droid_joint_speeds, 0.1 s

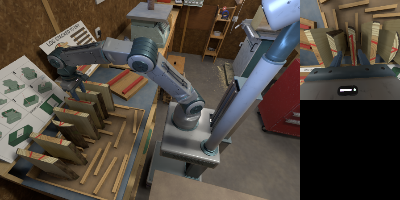R joints -30 36 -30 74 14 75 2, 633 103 296, 0 -6 -100, 2 100 -6, 50. Torso joints 599. Base. Camera 160 547 844, 14 -67 -73, -97 -23 2

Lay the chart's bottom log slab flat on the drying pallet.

[0.17, 0.19, 0.10, -0.30, 0.16, 0.12, -0.10, 0.55, 0.000, 0.000, 0.000, 0.00]
